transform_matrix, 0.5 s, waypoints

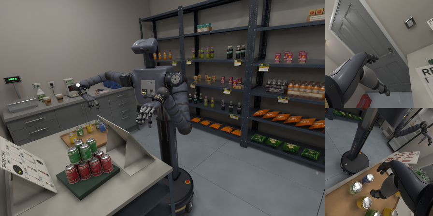R 208 -520 224, 0 2 -100, -11 99 2, 62, tips 15 8 124, 24 85 125, 6 85 125, -10 41 66, -22 39 59. L 538 225 328, 57 0 -82, -82 0 -57, 96, tips 15 12 123, 21 -106 124, 4 -106 125, -13 -107 122, -28 -104 102. Base. Camera 1188 694 694, -82 -45 -34, -45 89 -9
right matrix: -0.994 -0.114 0.004 0.208 -0.113 0.993 0.019 -0.520 -0.006 0.018 -1.000 0.224; gripper: 0.062; thumb: 0.015 0.008 0.124; index: 0.024 0.085 0.125; middle: 0.006 0.085 0.125; ring: -0.010 0.041 0.066; little: -0.022 0.039 0.059
left matrix: 0.000 -0.819 0.573 0.538 -1.000 -0.001 -0.002 0.225 0.002 -0.573 -0.819 0.328; gripper: 0.096; thumb: 0.015 0.012 0.123; index: 0.021 -0.106 0.124; middle: 0.004 -0.106 0.125; ring: -0.013 -0.107 0.122; little: -0.028 -0.104 0.102
base: 0.000 0.000 0.000

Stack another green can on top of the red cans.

right matrix: -0.989 -0.148 0.000 0.188 -0.148 0.989 0.000 -0.541 0.001 0.000 -1.000 0.127; ring: -0.010 0.041 0.065
left matrix: 0.001 -0.821 0.571 0.538 -1.000 -0.002 -0.001 0.225 0.002 -0.571 -0.821 0.328
